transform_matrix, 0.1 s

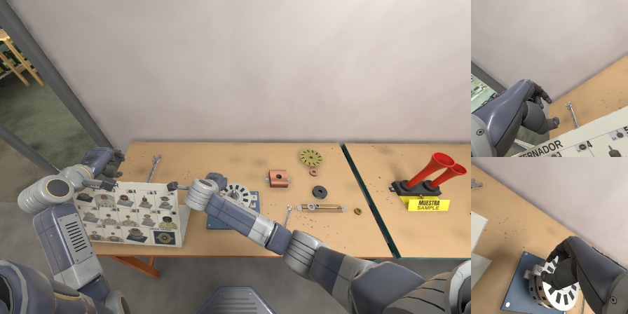R 477 88 160, 4 -1 -100, 98 -18 4, 11, tips 15 29 124, 15 65 125, 7 44 67, -10 41 60, -21 39 55. L 493 389 306, 40 0 -92, -92 0 -40, 21, tips 15 -22 125, 15 -71 125, 6 -44 74, -10 -40 66, -21 -39 60. Base. Head 0 50. Camera 110 2 811, 64 0 -77, 0 -100 0
right matrix: 0.185 0.982 0.037 0.477 0.983 -0.185 -0.008 0.088 -0.001 0.038 -0.999 0.160; gripper: 0.011; thumb: 0.015 0.029 0.124; index: 0.015 0.065 0.125; middle: 0.007 0.044 0.067; ring: -0.010 0.041 0.060; little: -0.021 0.039 0.055
left matrix: 0.002 -0.917 0.399 0.493 -1.000 -0.003 -0.003 0.389 0.004 -0.399 -0.917 0.306; gripper: 0.021; thumb: 0.015 -0.022 0.125; index: 0.015 -0.071 0.125; middle: 0.006 -0.044 0.074; ring: -0.010 -0.040 0.066; little: -0.021 -0.039 0.060
base: 0.000 0.000 0.000
head: 0.001 0.872

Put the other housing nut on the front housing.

right matrix: 0.185 0.982 0.036 0.477 0.983 -0.185 -0.010 0.088 -0.003 0.037 -0.999 0.161; middle: 0.006 0.044 0.070; ring: -0.010 0.039 0.063; little: -0.021 0.039 0.056
left gripper: 0.020; thumb: 0.015 -0.021 0.125; middle: 0.006 -0.043 0.074
